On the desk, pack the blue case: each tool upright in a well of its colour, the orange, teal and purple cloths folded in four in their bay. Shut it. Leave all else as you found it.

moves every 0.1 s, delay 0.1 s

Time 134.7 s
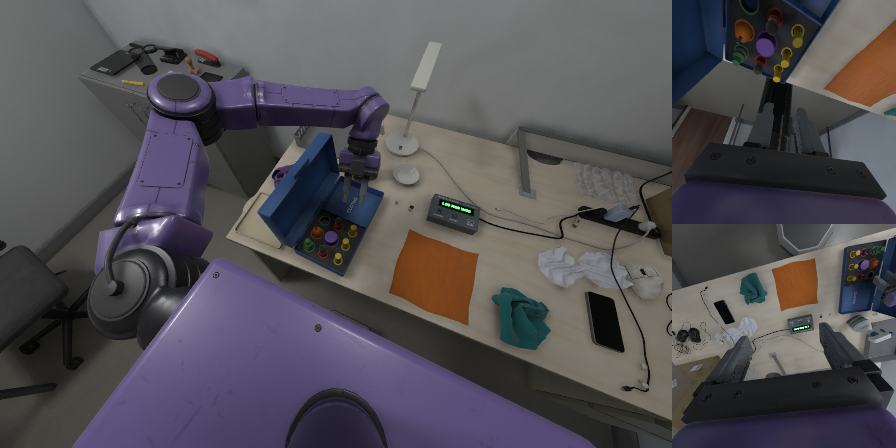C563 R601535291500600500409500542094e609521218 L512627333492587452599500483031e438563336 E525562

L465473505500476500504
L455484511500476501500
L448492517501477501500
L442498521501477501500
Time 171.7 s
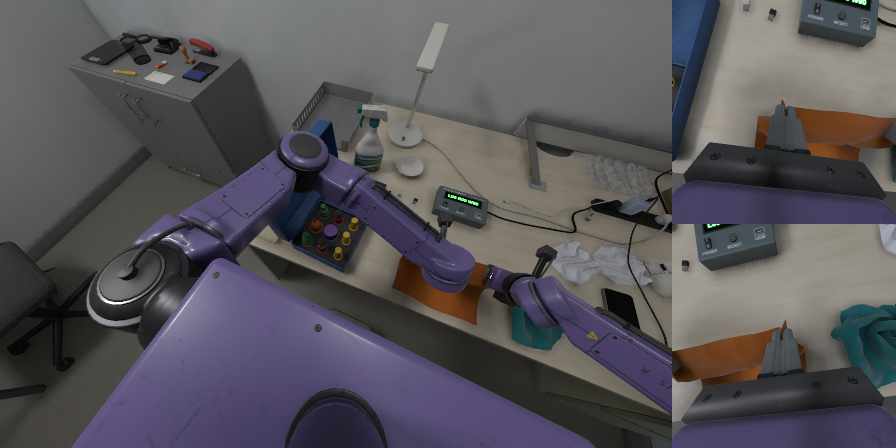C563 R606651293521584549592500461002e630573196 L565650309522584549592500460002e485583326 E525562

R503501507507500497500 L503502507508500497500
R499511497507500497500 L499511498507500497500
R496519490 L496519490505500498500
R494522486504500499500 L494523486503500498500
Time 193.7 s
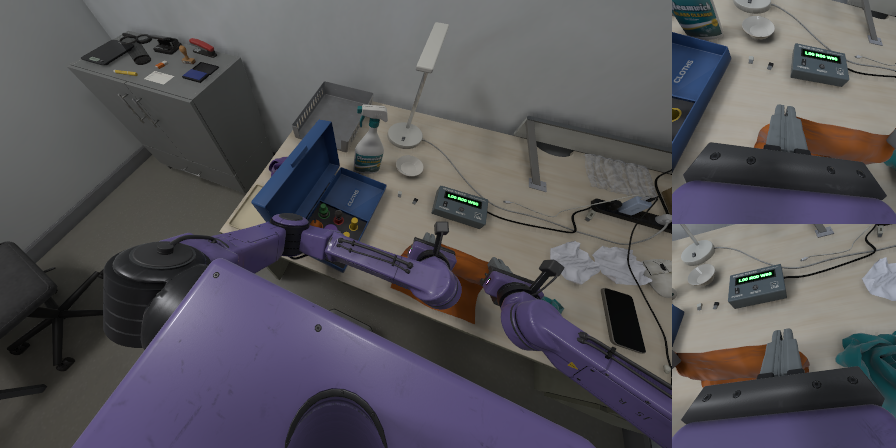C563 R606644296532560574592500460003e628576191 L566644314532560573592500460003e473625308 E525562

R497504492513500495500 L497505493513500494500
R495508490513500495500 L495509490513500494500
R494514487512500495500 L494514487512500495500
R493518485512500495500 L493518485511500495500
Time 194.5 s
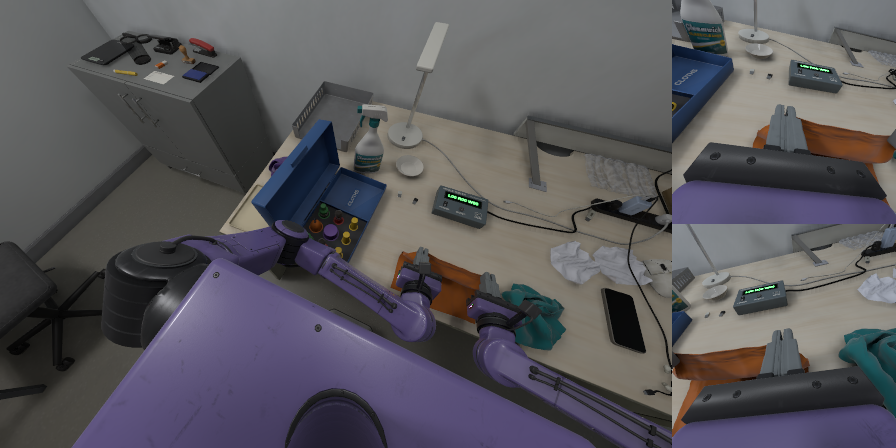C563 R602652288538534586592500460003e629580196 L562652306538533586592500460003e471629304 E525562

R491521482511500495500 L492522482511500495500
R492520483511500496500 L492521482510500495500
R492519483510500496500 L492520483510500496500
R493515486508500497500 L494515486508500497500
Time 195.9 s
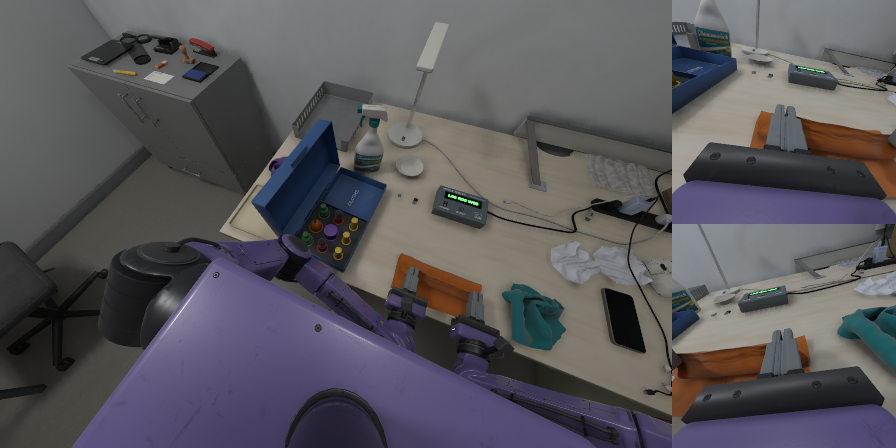C563 R598663279539514591592500460003e629592211 L558663297540514591592500460003e472633296 E525562

R498503495502500499500 L498503495
R497504493502500499500 L497504494502500499500
R496504493502500499500 L497503494502500499500
R497503494 L497503495
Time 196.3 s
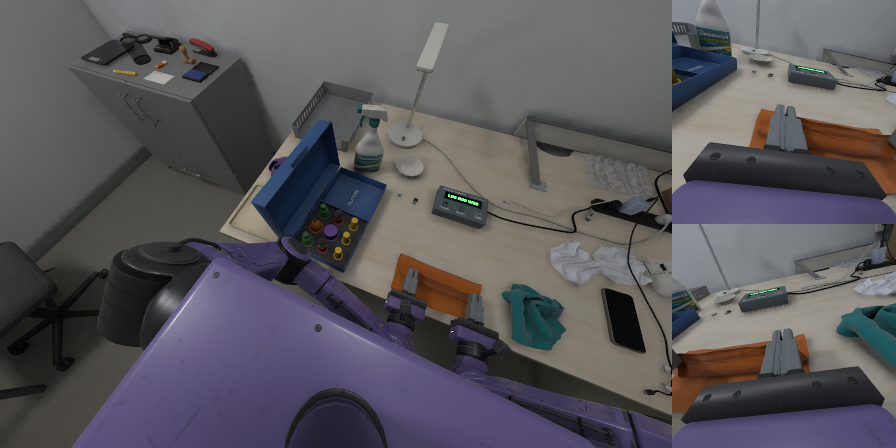C563 R598664278539512591592500461003e629593211 L558664296540512591592500460003e471634295 E525562

L498502496
L499501498501500500500
R500501499501500500500
hold
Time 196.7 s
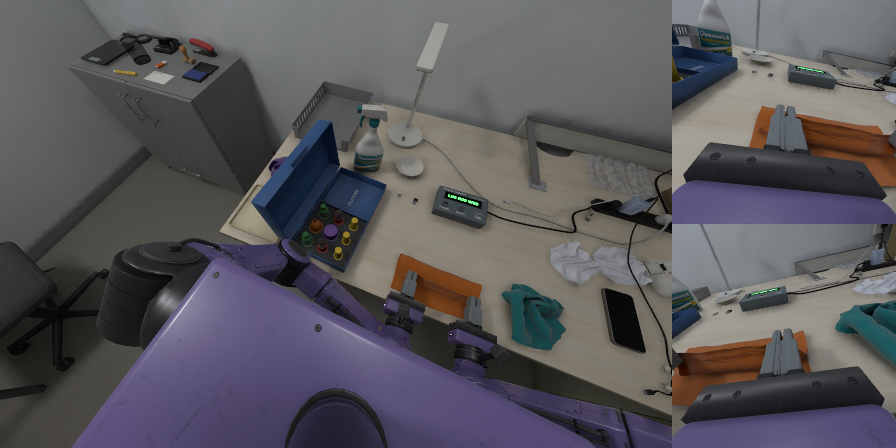C563 R597664276539511591592500460003e628595211 L557664294540511591592500460003e471635294 E525562

hold
hold
R500500500500500500521 L500500500500499500521
hold
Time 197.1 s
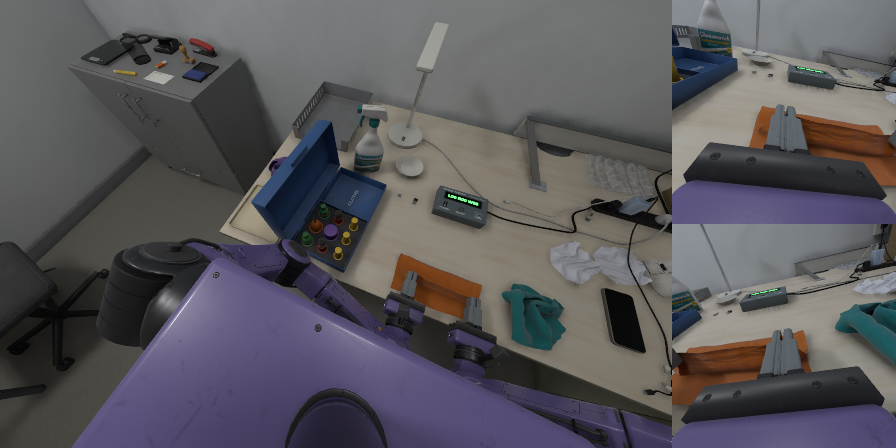C563 R597665276539510591592500461003e628595211 L557664294540510591592500460003e471635294 E525562

hold
hold
hold
hold
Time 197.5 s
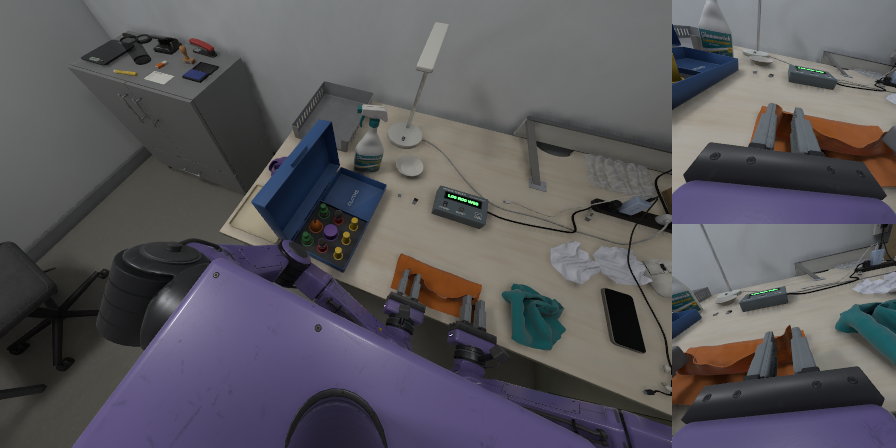C563 R597665276539510591592500461024e628595211 L557664294539510591592500461024e472635293 E525562

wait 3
R499499499 L499499499
R499498498 L498499498
R497496494 L497496494
R496493490e500498487 L495493490
R496489488499500500500 L495490488499500500500
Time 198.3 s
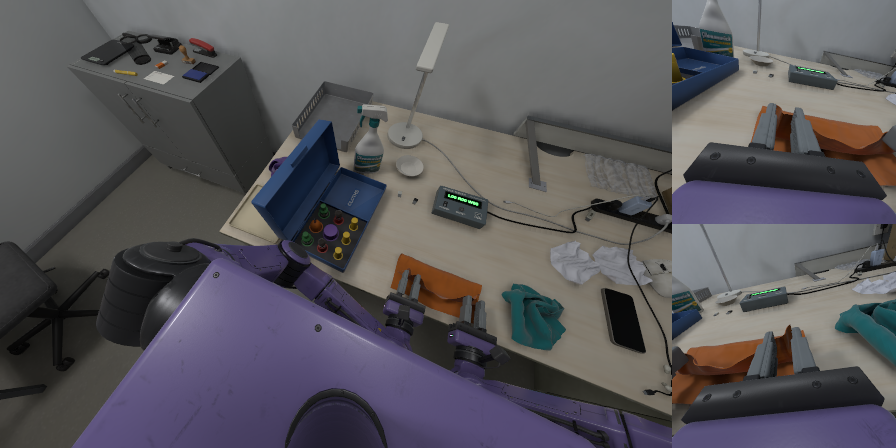C563 R597664276539510591592500461024e628595211 L557664294539510591592500461024e471635293 E525562

R498486488498500500500 L495486489497500501500
R502481492496500501500 L498482494494500502500
R508478497494500502500 L501478499491501504500
R513480504491500503500 L505480505488500505500
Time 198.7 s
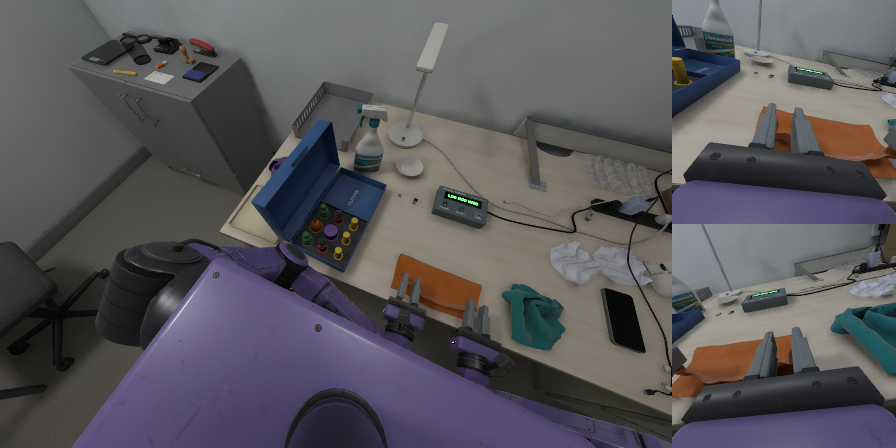C563 R596660272539513591592500460024e629591204 L555660290539514591592500461024e470636292 E525562

R517485509489500505500 L508485507487500506500
R520490514487500506500 L512490508486500506500
R522494516487500507500 L514493509485500506500
R522496517486500507500 L515494509484500506500
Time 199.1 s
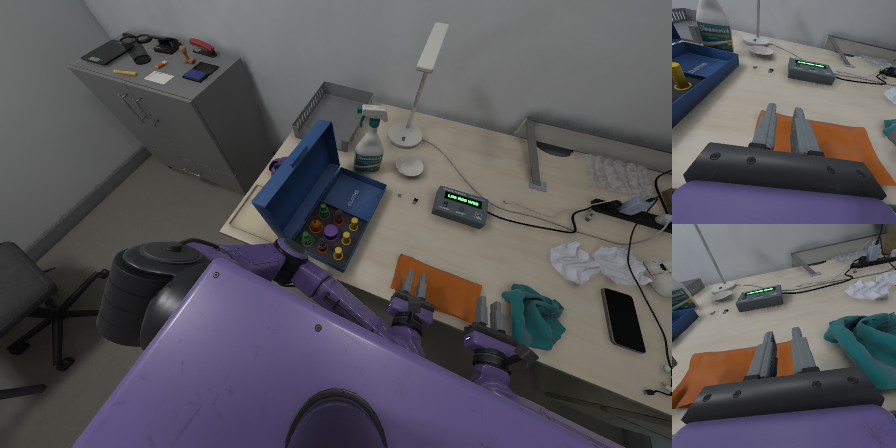C563 R602655274539525589592499460024e628582190 L558655292538528588592500460024e470635295 E525562

R522496517486500507500 L514495509484500507500
R522496517486500506500 L514495509484500507500
R522496517486500507500 L514495508484500507500e508497499
R522496517486499507500 L515495508484500506500
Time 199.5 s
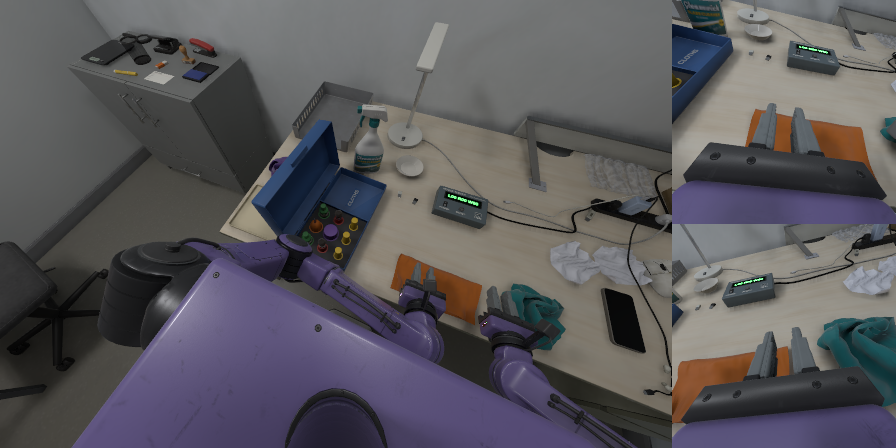C563 R609653280537541583592499460024e623579178 L562653295535546582592500461024e473633297 E525562

R522496516486500507500 L514496508484500506500
R522496515486500506500 L514496508485500506500
R519496514487500506500 L512496507486501506500
R514497511490500505500 L509497505489501504500
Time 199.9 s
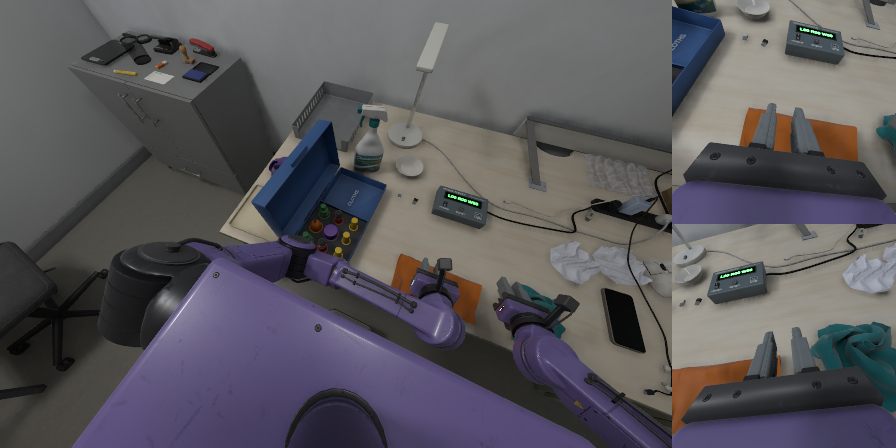C563 R617652285533556576592500460024e622578176 L567652298531562572592500461024e477631296 E525562

R509498507 L506498503493500503500
R504499504497500502500
L501499501
hold
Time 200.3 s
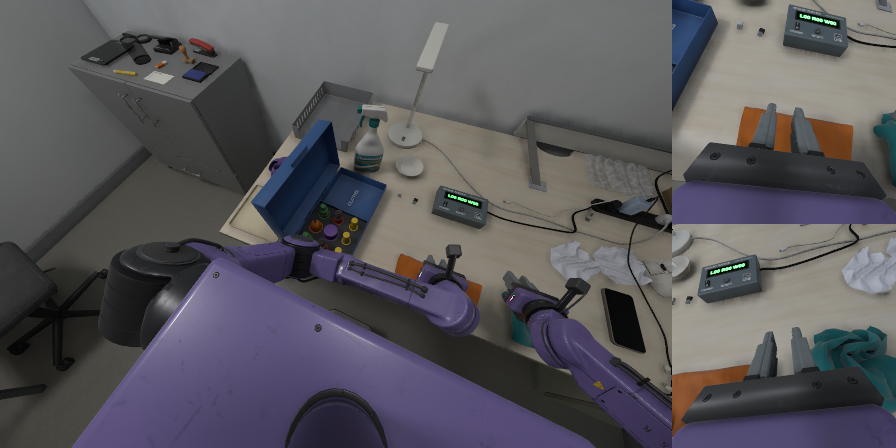C563 R620651288531564571592500460024e623577177 L570651299528571565592500460024e479630296 E525562

hold
hold
hold
Le504487517
L500500499e510472533
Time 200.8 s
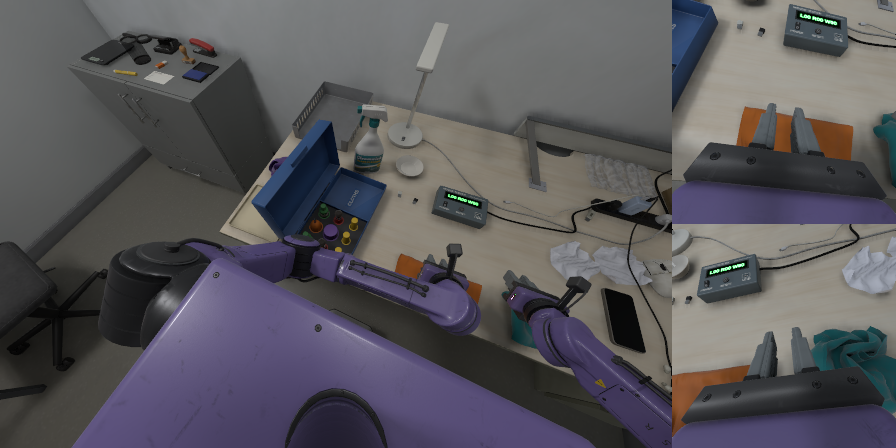C563 R621651288530564570592500460024e623577178 L570651299528571565592500461024e479630296 E525562

Le514459543
L500500501e517453541
Le519446539
L499499501500500500500e521440537
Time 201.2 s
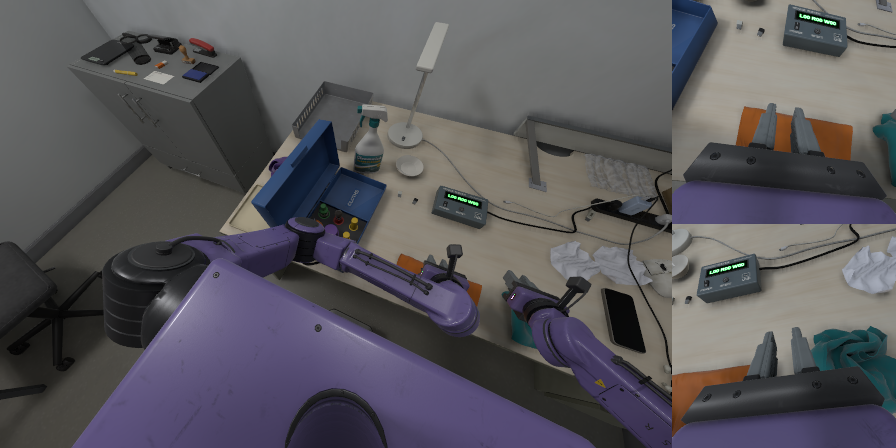C563 R621651288530564570592500460024e623577177 L570651299528570565592500460024e482622305 E525562

Le519444527
L499500501e518447519
Le518445514
Le518447508
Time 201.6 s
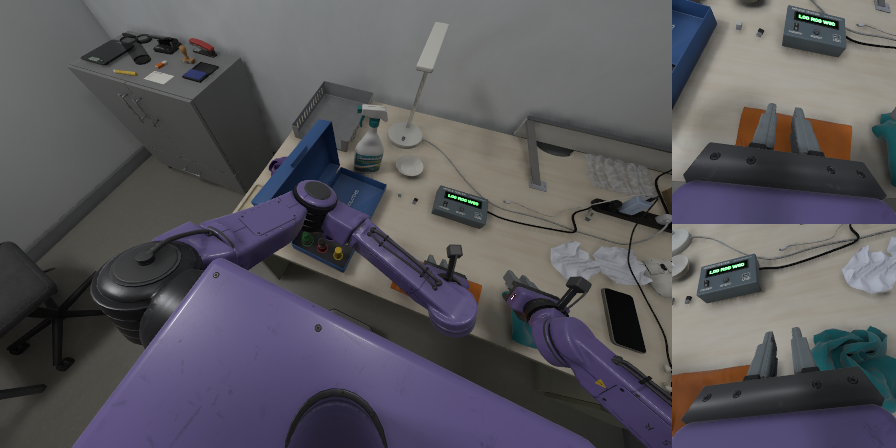C563 R621651288530564570592500460024e623577177 L570650299528570565592500460024e489603316 E525562

Le519445503
Le519445498
Le519448493
Re500499500 Le514462493
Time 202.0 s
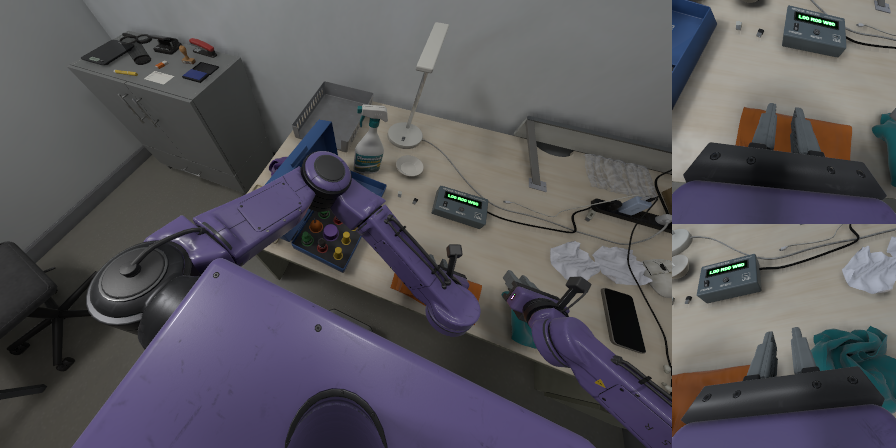C563 R621651288530564570592500460024e623577178 L570651299529570565592500460024e496585317 E525562

L499500500
hold
hold
hold
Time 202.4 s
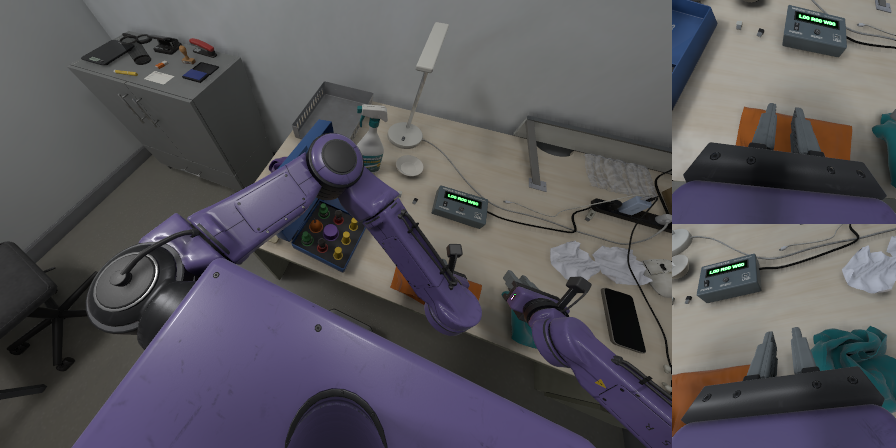C563 R621651288530564570592500460024e623577178 L570651299528570565592500460024e499576315 E525562

hold
L500500500499500500500
R500500499499501501500
R502499497498504503500 L500501499497500501500
R503499496497507506503 L501502497496500502504
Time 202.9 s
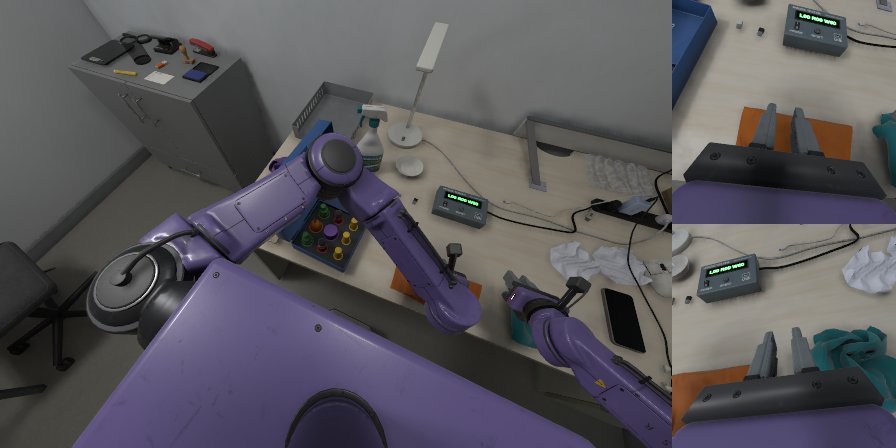C563 R621652288530565570592500460024e623577178 L570651299528571565592500460024e499576316 E525562

R506498493495511509500 L502502495493500503500
R507498491493514512500 L503502494492500504500
R508498490492515514500 L503503494490500504500
R507498490492516515500 L503504494490500504504
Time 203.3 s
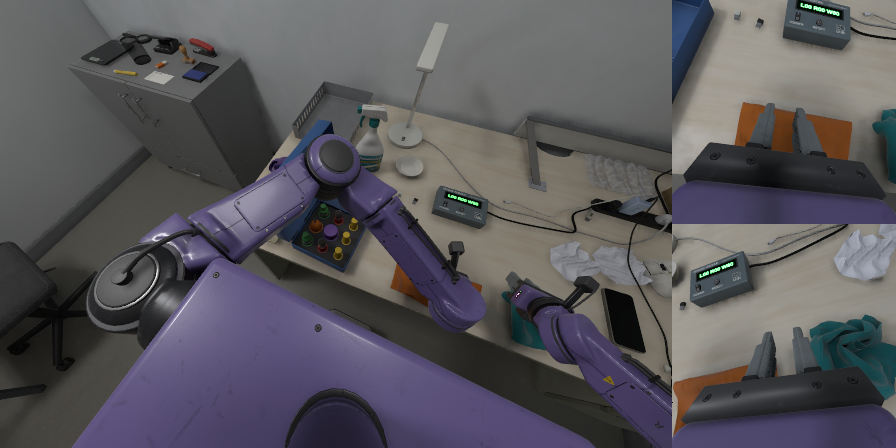C563 R622651286532570564587506450027e623577177 L570651298526576560592500461028e498577316 E525562

R507497490492517515500 L503504494489500504500
R507497490491517515503 L504503493490500504500
R507497489491517515500 L504503493490500504500
R507497489491517515505 L504503493490500504504
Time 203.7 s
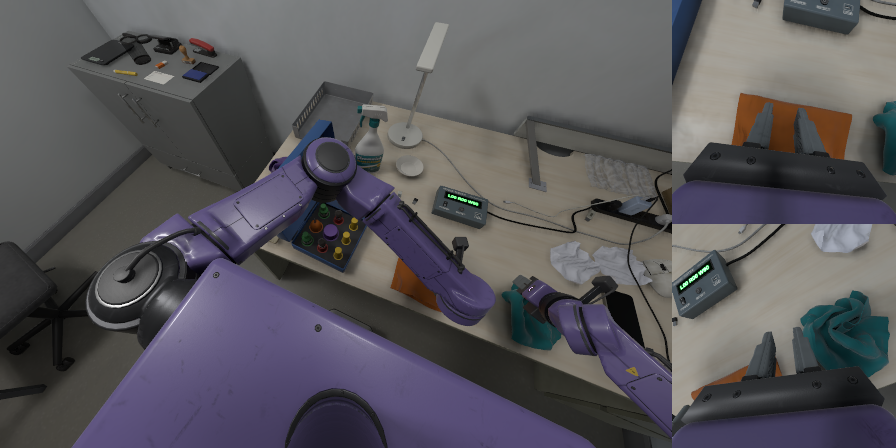C563 R625650283529581551574515434027e623577177 L571653296522583551592500461032e497580317 E525562

R507497489492517515500 L503503493489500504500
R507496490492517515500 L503503493489500504500
R506496490492517515500 L503503493489501504500
R506496489491517515500 L503503493490501505505
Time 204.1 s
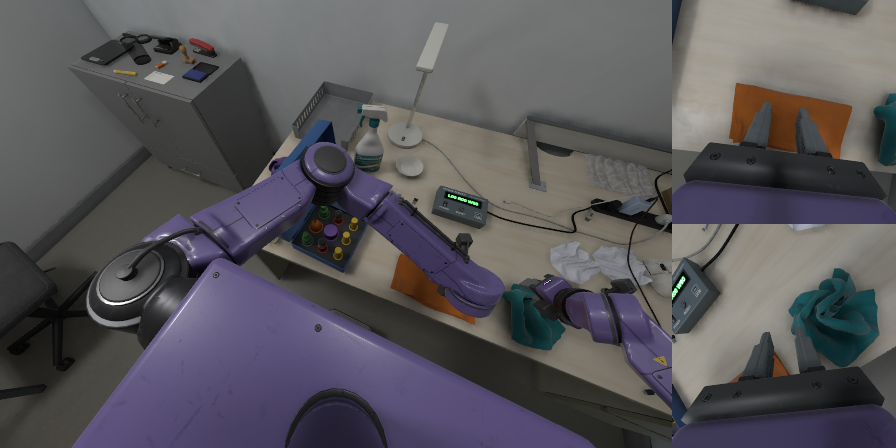C563 R627649279523589538557519420032e623576178 L573654293518590541592500461036e496583317 E525562

R506496490491517515500 L503503493490500505500
R505496490491517515504 L503503493490500505500
R505496490492517515500 L503503493489500504500
R505495490492517515500 L503503493489500504504
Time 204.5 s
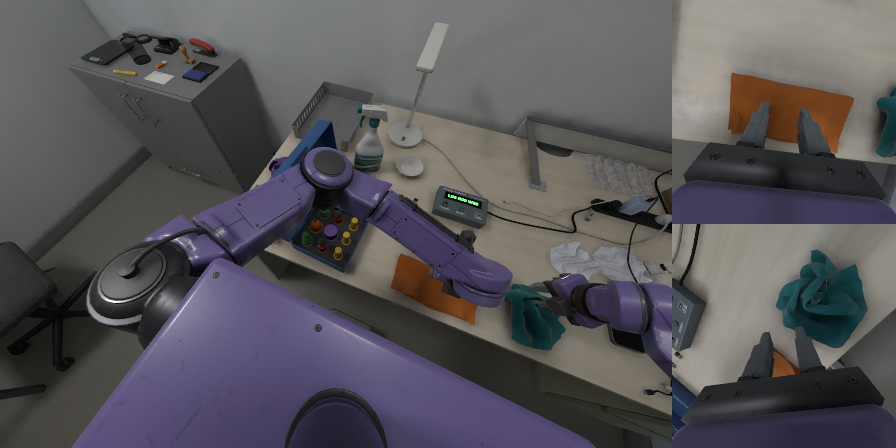C563 R629648276513596526537519409036e624576180 L574655291513594530592500460041e496585317 E525562

R505495490492517515500 L503502493489500504500
R505495490491517515500 L504502493490500504500
R505495491491517515500 L504502493490500504500
R505495491491517515504 L504502493490500504504
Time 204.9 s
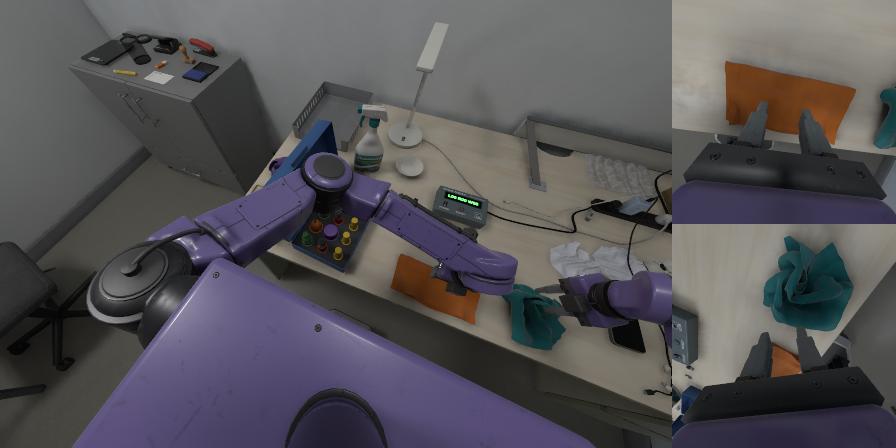C563 R631647272501599515516515402036e625576182 L575655289508598519592500460045e496588316 E525562

R505494491492516515500 L503502493489500504500
R505494491492516515500 L502502492490500504500
R504495492493514513500 L502502493491500504500
R503496494494512511500 L502501495493500503500
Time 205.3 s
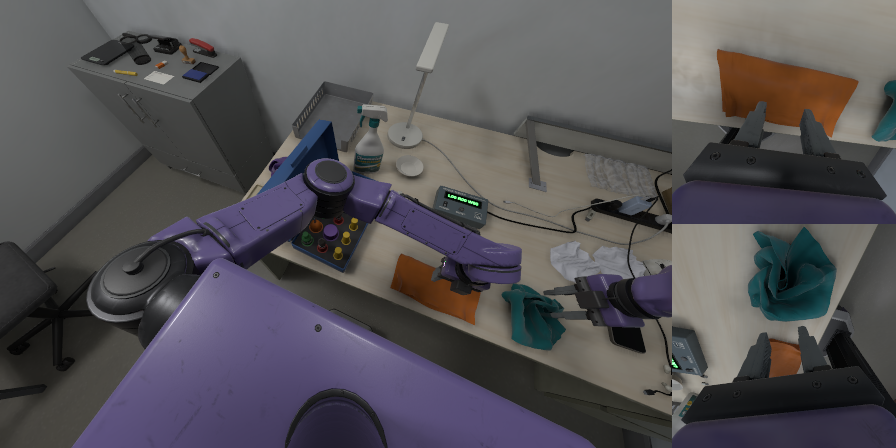C563 R633645269486599507495507400040e626575184 L576656287503600507592500460049e497590315 E525562

R502497496496508507500 L502501497495500502500
R501498498498505504500 L501500498497500501500
L500500499
hold
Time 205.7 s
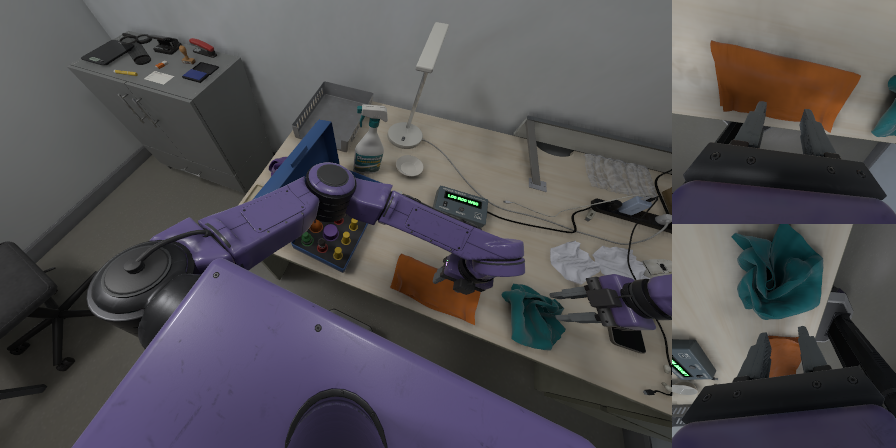C563 R634644268477597504484501401040e626575185 L576657285500600500592500460049e498591313 E525562

hold
hold
L500503501
L500508501
L501517502
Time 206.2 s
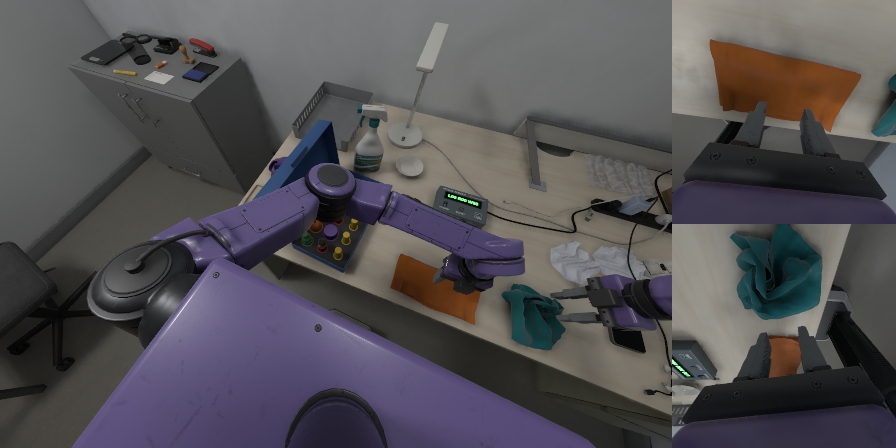C563 R634644268476597504483500401040e626575185 L576657285500600500592500460049e498591313 E525562

L501526502
L502532503
L501535503
L501531503
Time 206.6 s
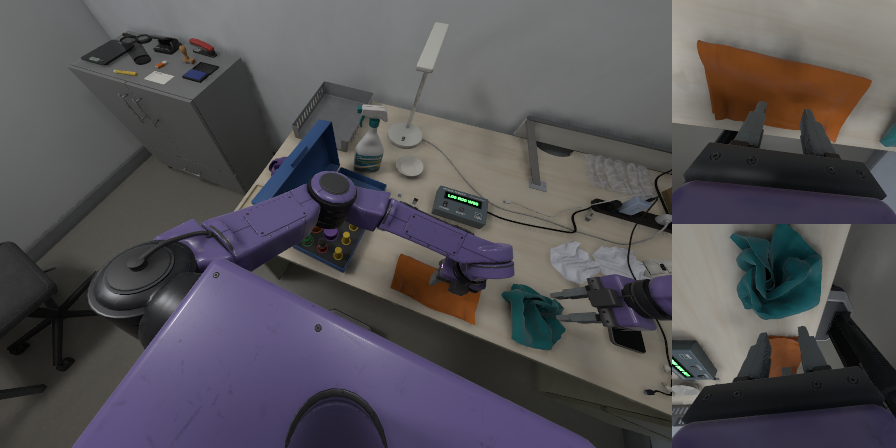C563 R634644268476597504483500401040e626575185 L577665286500600500592500460049e498594312 E525562

L501526502
L500521501
L500517500
L500512500
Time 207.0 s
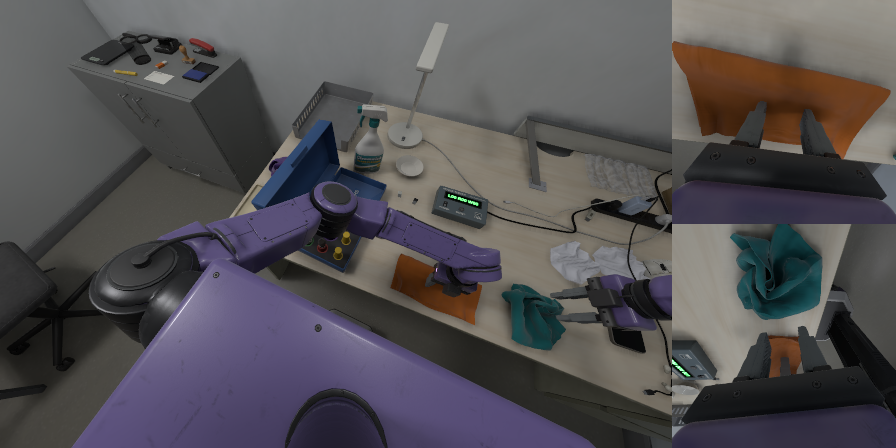C563 R634644268476597504483500401040e626575185 L577674287500600500592500460049e499599309 E525562

L500508500
hold
hold
hold
L500501501500500500496
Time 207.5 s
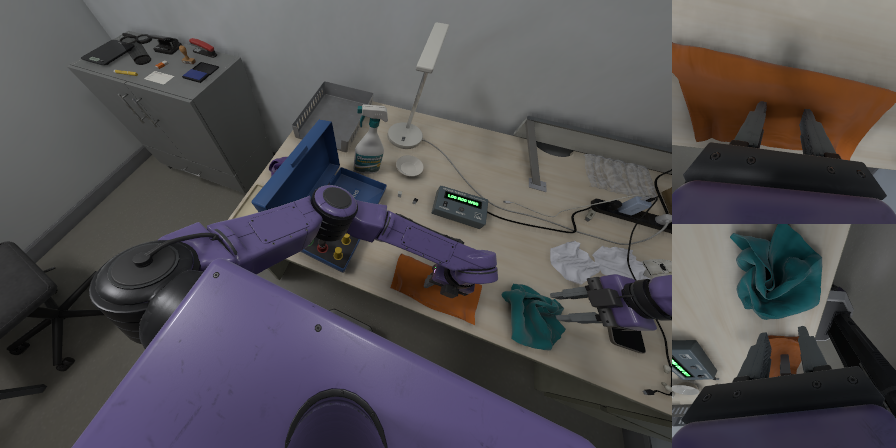C563 R634644268476597504483500401040e627575185 L577676287500600500592500460049e499601308 E525562

R500500500
hold
hold
L500501501500500500494
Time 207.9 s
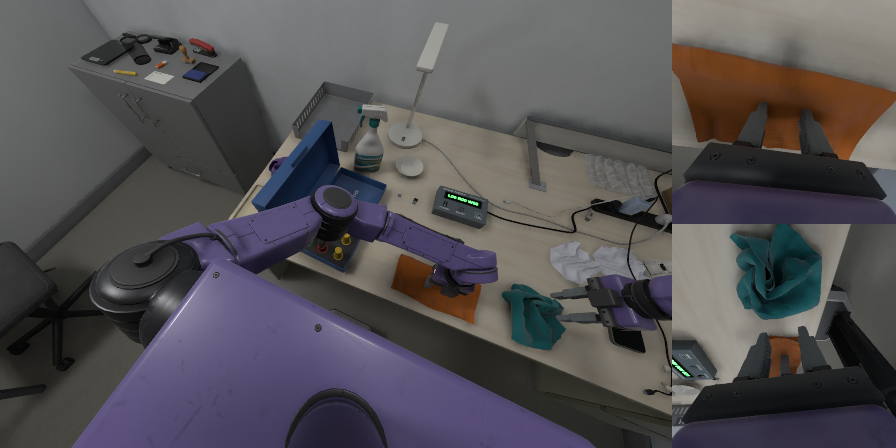C563 R634644268476597504483500401040e627575186 L577676287500600500592500460045e499600308 E525562

hold
hold
hold
L499501501500500500495
hold
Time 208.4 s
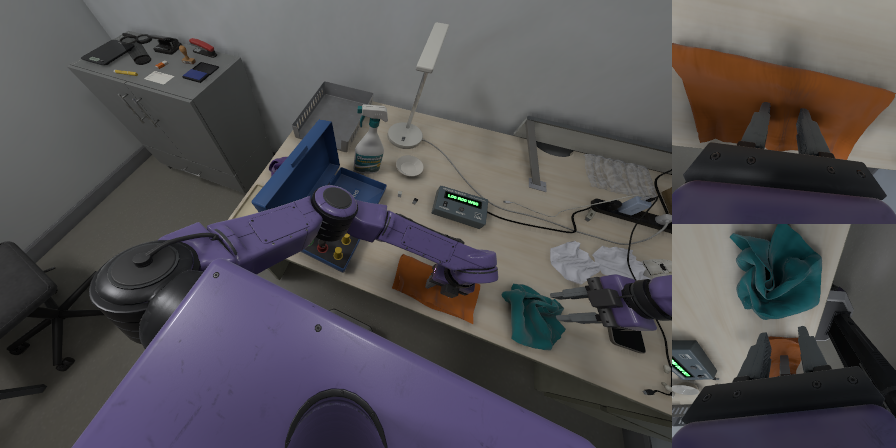C563 R634644268476597504483500401040e627575185 L578676287500600500592500460034e499600308 E525562

L500501501500500500497
hold
L500502500500500500497
hold
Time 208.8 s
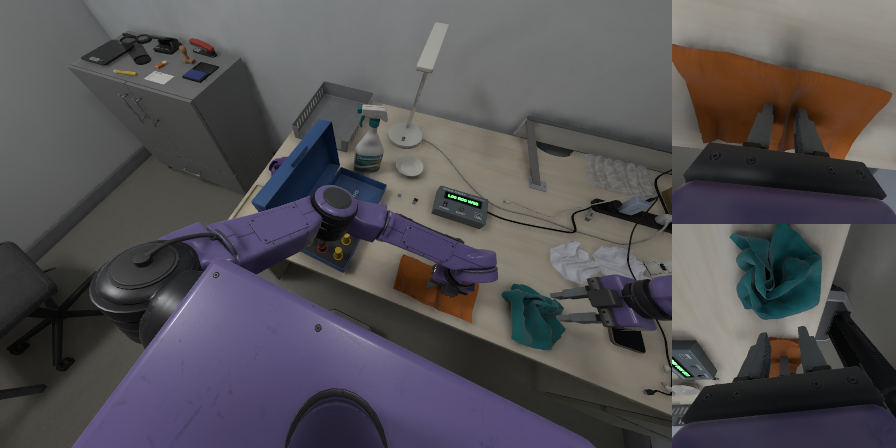C563 R634644268476597504483500401040e627575185 L578676287500600500592500460028e499600308 E525562

L499501500500500500497
hold
L500501501500500500496
hold
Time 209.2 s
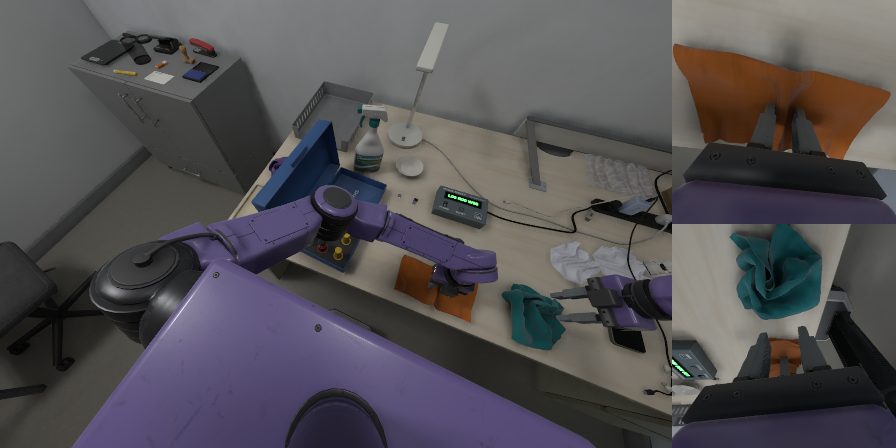C563 R634644268476597504483500401040e627575185 L577676287500600500592500460022e499600308 E525562

hold
hold
L499502500500499500495
hold
L499501501500500500497
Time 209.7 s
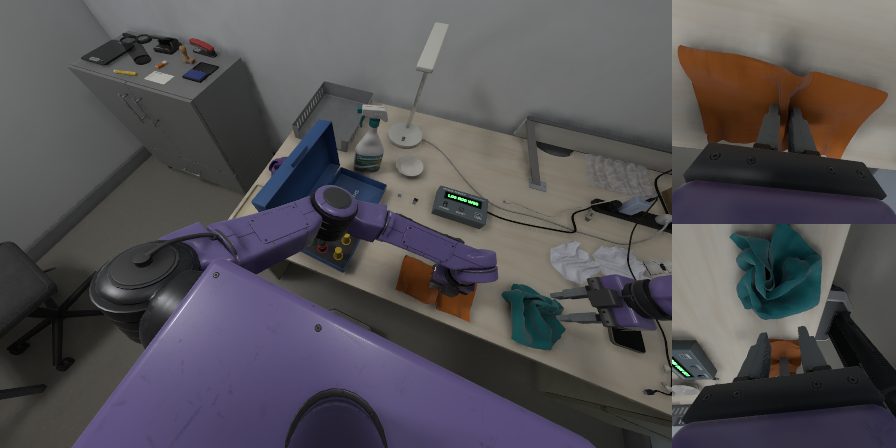C563 R634644268476597504483500401040e627575185 L578676287500600500592500460017e499600308 E525562

hold
L500501501500500501496
hold
hold
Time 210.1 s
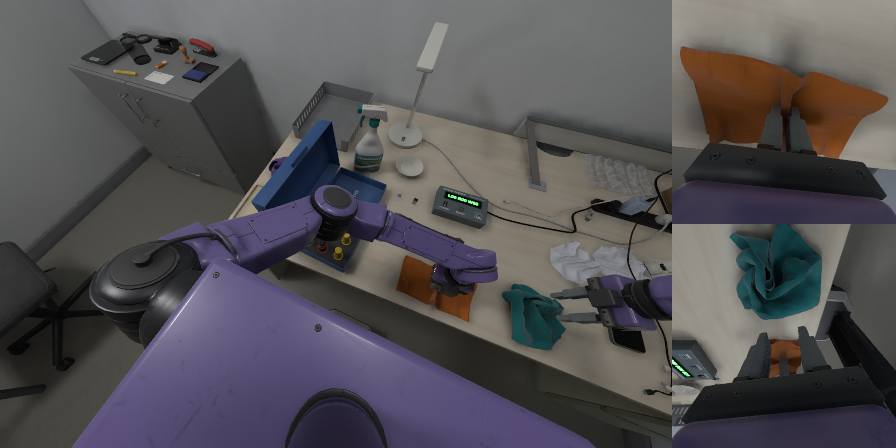C563 R634644268476597504483500401040e627575185 L578676287500600500592500460012e499600308 E525562

L500502500500500500500
hold
L500502501500500500496
hold
